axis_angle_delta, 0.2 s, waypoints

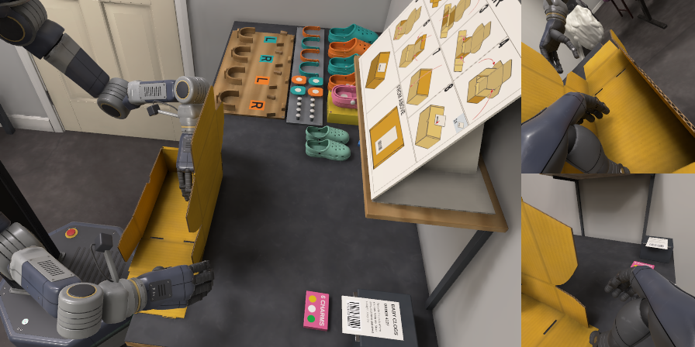R 575 -245 867, 6 65 -76, 97 12 19, 62, tips 15 8 124, 21 85 125, 4 85 126, -12 86 122, -28 88 109. L 520 26 830, 9 0 -100, -3 100 0, 85, tips 15 3 125, 21 -97 126, 4 -97 125, -13 -98 121, -28 -98 106. Base. Camera 759 -646 1618, -6 68 -73, 99 12 2

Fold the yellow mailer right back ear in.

right position: 3.7 0.4 -2.0; rotation: 0.77 0.16 -0.62 5.2; gripper: 6.2; thumb: 0.0 0.0 0.0; index: 0.0 0.0 0.0; middle: 0.0 0.0 0.0; ring: 0.0 0.0 0.0
left position: 0.6 0.2 -2.8; rotation: 0.52 0.85 0.03 2.3; gripper: 8.5; thumb: 0.0 -0.1 0.0; index: 0.0 -0.1 0.0; middle: 0.0 0.0 0.0; ring: 0.0 0.0 0.0; little: 0.0 0.1 0.0
